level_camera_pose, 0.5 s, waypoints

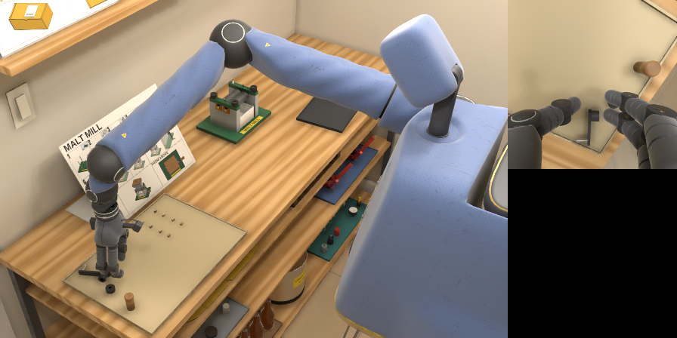R -357 1219 1116, 1 100 0, -16 0 -99, 33, tips 0 -28 177, 15 27 178, -15 28 178. Base. Camera 1297, 0 63 78, 100 -1 0
R411805529501600500484500401033t500500500i500500500m500500500 B500500500

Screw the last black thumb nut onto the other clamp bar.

R406807519500600500495500400033t500499499
